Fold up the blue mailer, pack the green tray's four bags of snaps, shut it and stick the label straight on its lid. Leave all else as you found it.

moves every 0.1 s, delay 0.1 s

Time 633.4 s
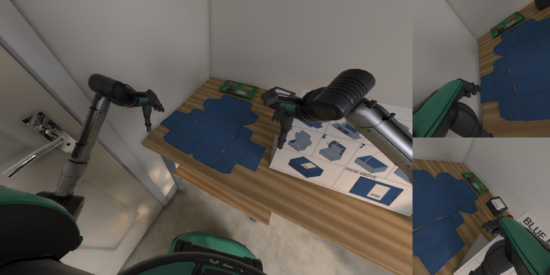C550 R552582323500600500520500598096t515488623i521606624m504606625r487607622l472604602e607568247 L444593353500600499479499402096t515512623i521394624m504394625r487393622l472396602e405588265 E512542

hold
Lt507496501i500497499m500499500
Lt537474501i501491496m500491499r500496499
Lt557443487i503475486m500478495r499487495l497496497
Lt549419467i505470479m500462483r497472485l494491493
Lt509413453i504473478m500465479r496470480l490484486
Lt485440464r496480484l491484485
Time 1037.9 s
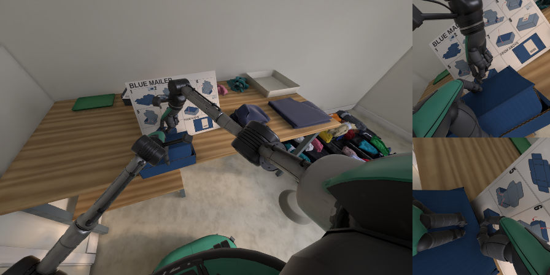C548 R464615356525589463421541546000t533578594i530607622m505540564r490538559l478538555e532569307 L460613332501599516535514408096t515510623i524397625m506390625r490460566l479461559e418595237 E480542

R527478516506501505500 L502510494494500501500t501499501m500506501
R537474512509501507500 L503509494494500500500i499502501m500508501
R543472509511501508500 L503509493494500500500i499503501m499509502
R545472507511502508500 L503509493495500500500m499510501
R541474506510502507500 L503508494495500500500m500509501
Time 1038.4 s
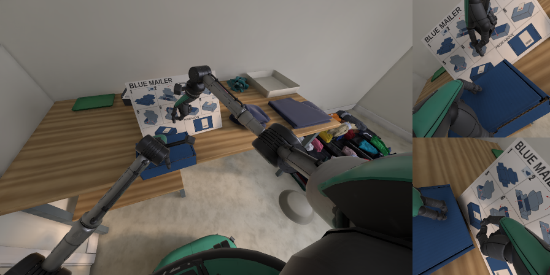C548 R480602364515596476418525552000t533578594i529609621m505540564r490538559l478538555e547572308 L461617329499600507535507407096t515510624i523396625m506394625r490460566l479461559e419595237 E480542

R526484504506501504500 L502506496m500508501
R509494502 Lm500510502
R500500501 Li501500500m500511502
Lm500512502
Lm500513503
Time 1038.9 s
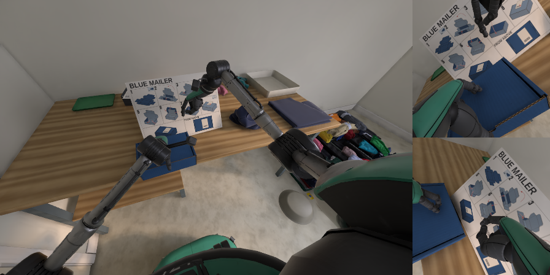C548 R489597366509598483418517555000t533578594i529609621m505540564r490538559l478538555e559574306 L461617328498600506535506407096t515510624i524396625m506393624r490460566l479461559e420595238 E480542

hold
R510499496502499502500 L501504497500500501500m500514503
R528497488505498505500 L502502496507500503500
R543495482507498507500 L503500494512500504500m500513502
R547494478508498508500 L504497494515500505500
R547495478507497507500 L503497496516500506500m500496499
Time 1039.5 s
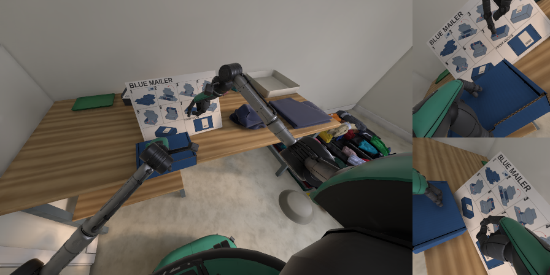C548 R499596362504599489416509554000t533578594i529609621m505540564r490538559l478538555e571578300 L462617327494599516535517408094t515510624i524396625m506405627r490460566l479461559e419596234 E480542

R546498480505496505500 L502500496516500506500m500491498
R546500481504495503500 L500503498514500505500m500491498
R546501481504494502500 L499503502511500504500
R546501481504494502500 L498502506507500503500
R546502481503494501500 L497500509m500499500
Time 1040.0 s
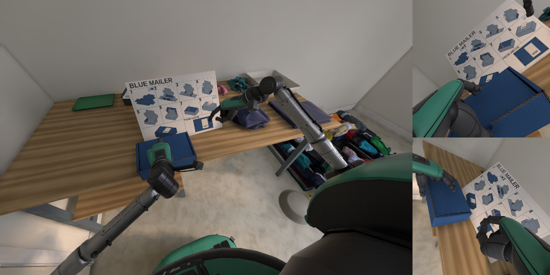C548 R522595352495600500412496548000t533578594i529609621m505540564r490538559l478538555e594579282 L462617327485590540532543416096t515510624i524396625m506397625r490460566l479461559e417598227 E480542

R537501485502495501500 L496499511e497496507
R519501492 L495500511
L496500509
hold
Lt499500500
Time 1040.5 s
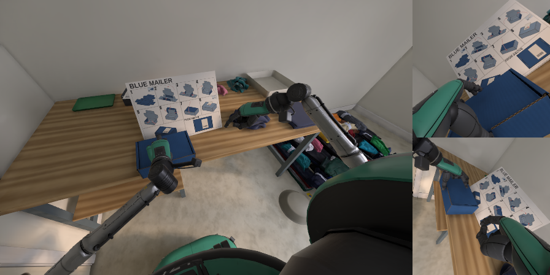C548 R536595346493600503409492541000t533578594i529609621m505540564r490538559l478538555e602578270 L460618332484589543531546417096t515510624i524396625m506397625r490460566l479461559e416597230 E480542

hold
R501499500 Lt499499500
L500500500t500499500
L500499499t500498500i500503500m500503500
L501494494t500493501i500509500m500509500
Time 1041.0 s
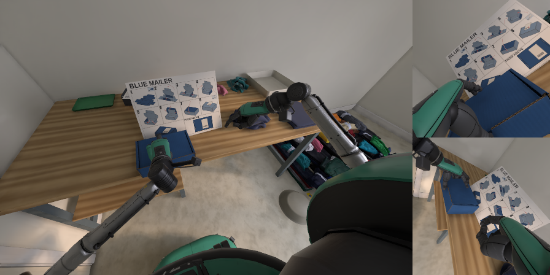C548 R536595346493600503409493542000t533578594i529609621m505540564r490538559l478538555e603577271 L460617333484589543531545417096t515510624i524396625m506397625r490460566l479461559e416597230 E480542

L500488488499500499500t500497501i500513500m500513500
L493480489495500498500i500512500m500513500
L484473492491500497500i500512500m500512500
L478469496488500496500i500512500m500512500
L474470497488500495500i500512500m500512500e486488511
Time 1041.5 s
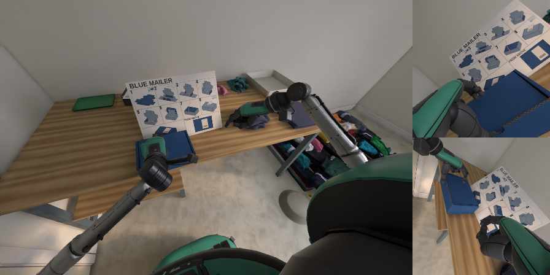C548 R536595346493600503409493542000t533578594i529609621m505540564r490538559l478538555e603577271 L457610329486592537532539414079t515507624i524413625m506413625r490460566l479461559e413596229 E480542

L464480495492499497500i500512500m500512500e479488499
L452492493496498499500t500498500i500501500m500501500e473489483
L446499492499497499500t500485502i499504499m500503499r500500498l500499499e471488474
L444499492500497499500t500499500i500503500m500502500r500499500l500500501
L445500492499497500500t500497499m500504500l500500501
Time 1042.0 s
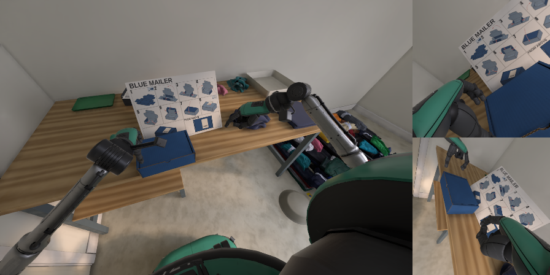C548 R536595346493600503409493542000t533578594i529609621m505540564r490538559l478538555e603577270 L440602326490596525535527410065t515505625i524426625m506425625r490460566l479461559e402590225 E480542

L445500493499497500500t500495499i500503501m500504501r500500501
L445499493500497500500t500491499i500502500
L445499492500497500500t500490500m500502500
L445499492500497500500t500489500e479477476
L445499492500497500500t500487500
